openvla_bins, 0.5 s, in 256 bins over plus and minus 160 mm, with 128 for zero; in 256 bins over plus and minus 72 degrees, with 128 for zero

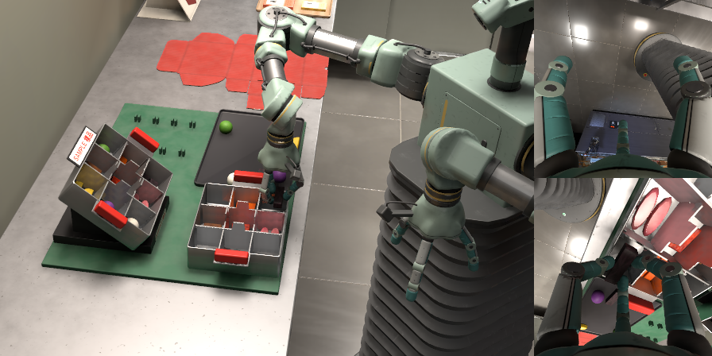R 23 38 1919, -4 81 59, -99 -10 7, 28, tips 0 -22 146, 19 11 146, -19 11 146. L 279 151 1418, -4 81 59, -54 -52 66, 142, tips 0 82 147, 71 -41 147, -71 -41 147. Base. Camera 1259, 4 -81 -59

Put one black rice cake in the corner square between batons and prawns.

128 128 128 128 128 128 49 128 125 129 130 130 129 127 130 129 128 128 128 128 128 128 255 128 128 128 128 128 128 128 128 128 128 128 128
